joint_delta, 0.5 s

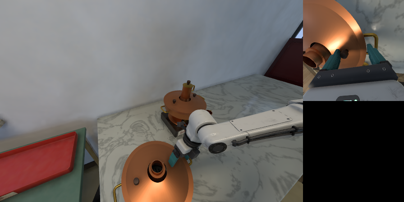R joints 69 94 -119 137 78 -55 -118, 678 -31 176, -3 25 -97, 8 -96 -25, 81. Torso joints 456. Base. Camera 524 164 664, 75 -29 -60, -35 -93 0

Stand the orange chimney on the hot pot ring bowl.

R502499501499503502495511 B500500500
